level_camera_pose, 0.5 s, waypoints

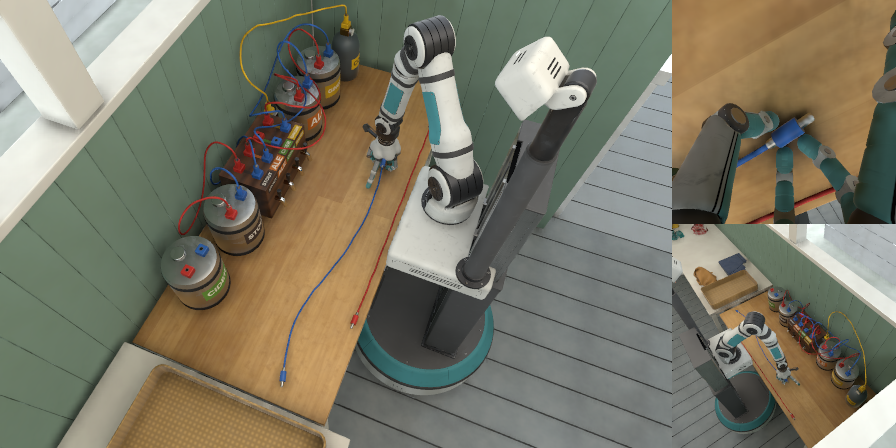R 171 1380 1085, 2 99 10, 98 0 -22, 28, tips 0 -22 147, 113 -37 129, 13 18 147, -12 18 146, -111 -36 131. Base. Camera 1395, 0 86 51, 100 0 0
R543845521502599510598500478028t500500500i500500500m500500500r500500500l500500500 B500500500

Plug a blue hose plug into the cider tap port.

R543845521502599510598500478003t500506500m498496500r504493501l499499498
